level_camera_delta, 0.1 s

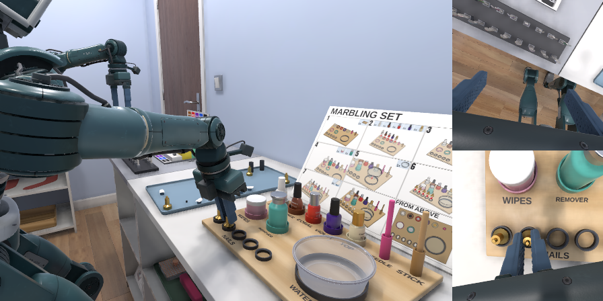R 1 290 572, 21 96 21, 71 0 -70, 11. L -411 72 1093, 0 100 0, 67 0 -74, 110. Base. Camera 335, 0 23 97, 100 1 0

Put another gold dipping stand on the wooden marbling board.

R500502500500500500517 L500500500 B500500500
